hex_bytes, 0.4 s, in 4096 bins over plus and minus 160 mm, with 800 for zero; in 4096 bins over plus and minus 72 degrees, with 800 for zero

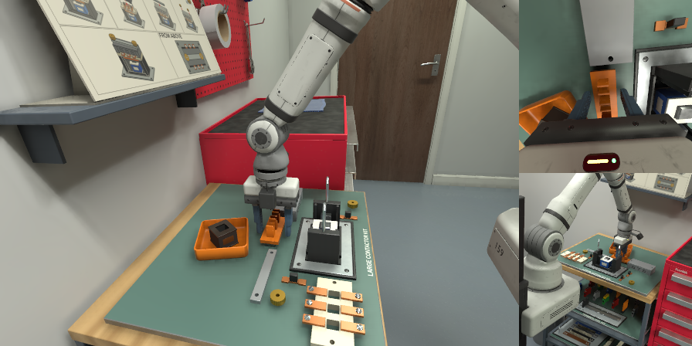R 6 370 524, 0 100 0, 96 0 -27, 55. Base. Camera 1199, -3 40 92, 100 7 0

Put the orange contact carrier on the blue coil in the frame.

800800800800800800B45800800800
